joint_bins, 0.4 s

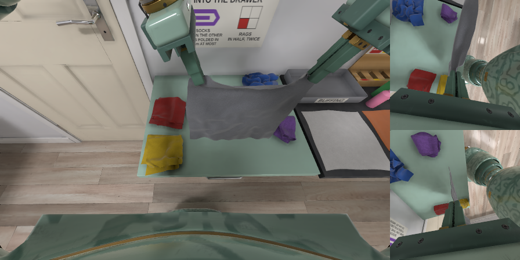R joints 135 64 -104 116 -87 105 -70, 406 -236 1073, -9 33 -94, -100 -2 9, 2. L joints 110 24 -74 109 -102 103 -33, 400 -6 1073, -9 -35 -93, -100 1 9, 2. Torso joints 253. Base. Head 0 60. Camera 168 0 1270, 50 0 -87, 0 -100 0

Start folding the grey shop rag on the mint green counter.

128 129 129 130 128 129 128 1 128 128 128 129 129 128 128 0 128 128 128 128 128 128
